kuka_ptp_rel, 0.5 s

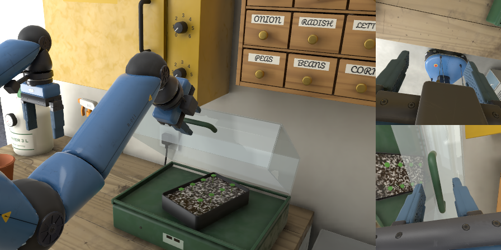R joints -6 39 82 -1 -70 94, 802 -150 338, 78 6 -62, 63 0 78, 46. L joints 0 49 66 0 -115 0, 683 216 272, 0 0 -100, 0 -100 0, 94. Torso joints 818. Camera 109 -561 612, 81 48 -34, 52 -85 3

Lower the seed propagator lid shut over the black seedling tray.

R: PTP_REL {A1 -0.05, A2 1.44, A3 -4.51, A4 0.08, A5 2.94, A6 0.31}
R: GRIP(0.0)
L: PTP_REL {A1 0.04, A2 0.07, A3 -0.20, A4 0.02, A5 0.11, A6 -0.03}
